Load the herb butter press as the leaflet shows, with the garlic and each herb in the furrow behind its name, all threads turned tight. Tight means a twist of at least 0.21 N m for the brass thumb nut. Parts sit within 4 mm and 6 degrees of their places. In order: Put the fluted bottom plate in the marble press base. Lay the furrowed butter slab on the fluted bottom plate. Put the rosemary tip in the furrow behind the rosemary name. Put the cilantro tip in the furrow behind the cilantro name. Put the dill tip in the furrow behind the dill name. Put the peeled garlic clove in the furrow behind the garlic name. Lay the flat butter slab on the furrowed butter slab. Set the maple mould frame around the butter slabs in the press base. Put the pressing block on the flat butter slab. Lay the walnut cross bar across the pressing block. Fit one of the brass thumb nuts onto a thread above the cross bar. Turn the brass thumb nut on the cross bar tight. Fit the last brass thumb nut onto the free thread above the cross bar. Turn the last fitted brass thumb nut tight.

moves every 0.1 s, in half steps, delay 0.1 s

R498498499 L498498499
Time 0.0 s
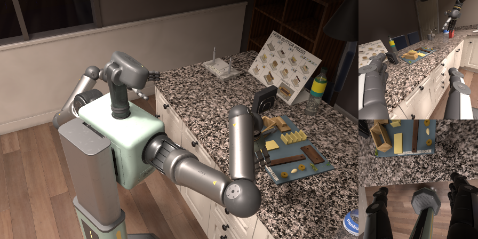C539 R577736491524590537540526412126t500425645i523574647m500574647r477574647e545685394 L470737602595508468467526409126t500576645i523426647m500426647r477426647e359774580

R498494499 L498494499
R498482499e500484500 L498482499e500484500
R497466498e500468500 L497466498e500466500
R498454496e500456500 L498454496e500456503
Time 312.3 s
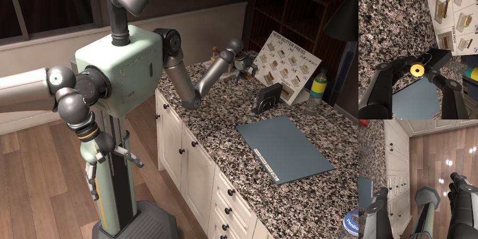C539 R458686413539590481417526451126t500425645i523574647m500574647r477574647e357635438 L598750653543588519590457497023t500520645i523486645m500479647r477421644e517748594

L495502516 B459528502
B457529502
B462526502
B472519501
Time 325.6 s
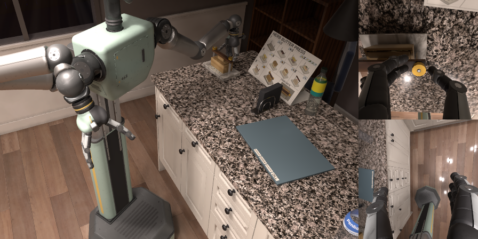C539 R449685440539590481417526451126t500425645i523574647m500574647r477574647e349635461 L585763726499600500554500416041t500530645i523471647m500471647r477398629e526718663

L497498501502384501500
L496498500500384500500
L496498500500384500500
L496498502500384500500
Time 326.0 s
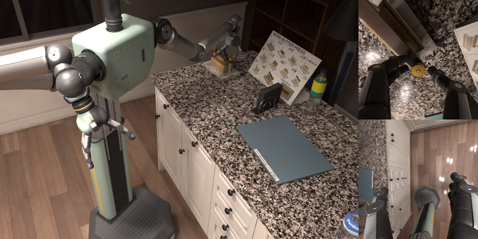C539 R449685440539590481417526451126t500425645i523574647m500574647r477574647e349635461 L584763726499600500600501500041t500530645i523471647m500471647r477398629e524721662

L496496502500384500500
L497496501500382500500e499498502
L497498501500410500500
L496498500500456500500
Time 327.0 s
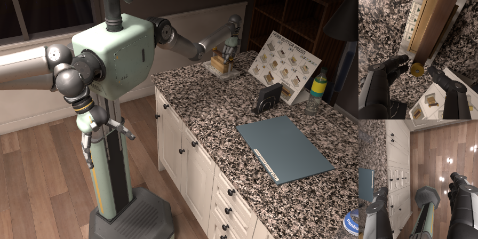C539 R449685440539590481417526451126t500425645i523574647m500574647r477574647e349635461 L584763726499600500566500575041t500530645i523471647m500471647r477398629e524720662

hold
L498498499
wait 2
L498498496t500498500i500502500m500502500
L500500493t500494500i500505500m500505500
Lt500491500i500508500m500509500
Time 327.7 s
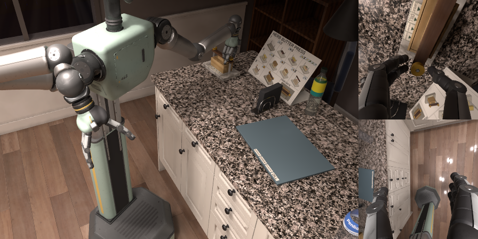C539 R449685440539590481417526451126t500425645i523574647m500574647r477574647e349635461 L585763726499600500566500575039t500530645i523472647m500472647r477398629e524720662

L498498499501508498500t500489500i500510500m500511500
L497498501501544498500t500497499i500502499m500502499
L496498500500582500500t500494498i500504499m500504499r500502502
L497498501500602500500t500492496i500505498m500507497r500506505
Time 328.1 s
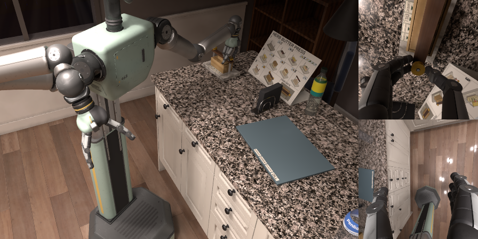C539 R449685440539590481417526451126t500425645i523574647m500574647r477574647e349635461 L585763725499600501587500550026t500522645i523480646m500479647r477398630e524721661

L498498499500602500500t500491497r500506505
L497496498500604500500i500505499m500508498r500506505
L497496498500606500500t500492498m500509498r500506505
L498496499500606500500r500506505
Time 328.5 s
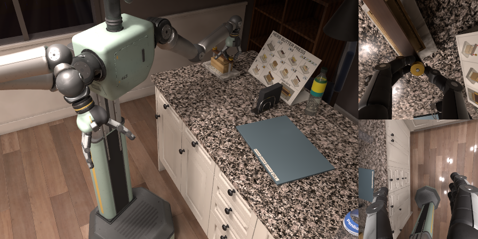C539 R449685440539590481417526451126t500425645i523574647m500574647r477574647e349635461 L585763725499600500599501484024t500520644i523485645m500479646r477404635e525721661

L497496501501604498500m500510497r500506504
L497496501501604498500i500501500m500511497
L498498499500604500500
L500498500500604500500
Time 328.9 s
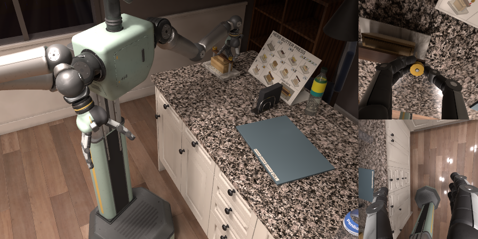C539 R449685440539590481417526451126t500425645i523574647m500574647r477574647e349635461 L585763725499600501549501413024t500520644i523487644m500478647r477414642e526719662

L500498500498604499500
L500496500498602499500
L501496498501604498500
L501498498501602498500
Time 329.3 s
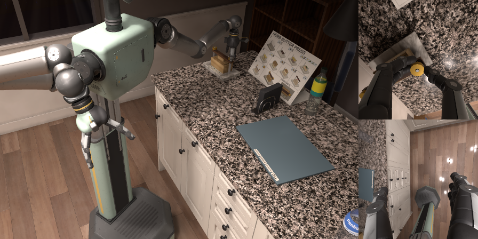C539 R449685440539590481417526451126t500425645i523574647m500574647r477574647e349635461 L584763725499600501473501404024t500519644i523487644m500478647r477415643e527716664

L501498498500602500500
L501498498500604500500
L502498497498604499500
L502498497498606499500
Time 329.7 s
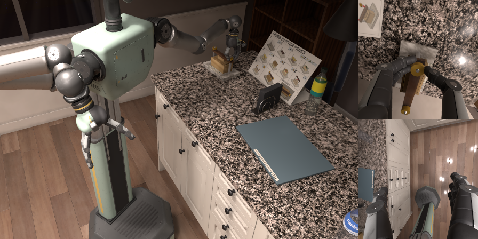C539 R449685440539590481417526451126t500425645i523574647m500574647r477574647e349635461 L584763726499600501418500442023t500520644i523487644m500479647r477415643e527713667

L502498497500606500500
L500498496500604500500t500491497m500510497e497454534
L500498496500602500500
L500498496498602499500
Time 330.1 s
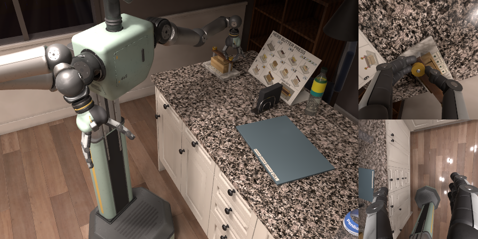C539 R449685441539590481417526451126t500425645i523574647m500574647r477574647e349635461 L584763726499600501404499527024t500521645i523487644m500480647r477415643e527702675

L500498496498604499500
L502498494500604500500
L502498494501604498500t500489497
L500498496499604497500m500508498
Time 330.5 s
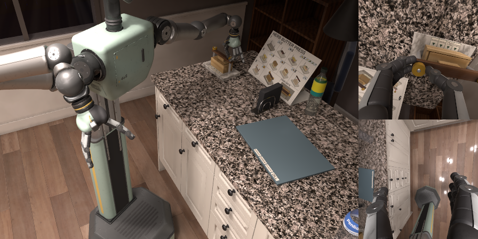C539 R449685441539590481417526451126t500425645i523574647m500574647r477574647e349635462 L584763726499600501443498582024t500523645i523487644m500481646r477415643e526696678

L500498496498604499500m500507498e500482507
L500498496500604500500
L502498494500604500500
L500498496501602498500e502494501
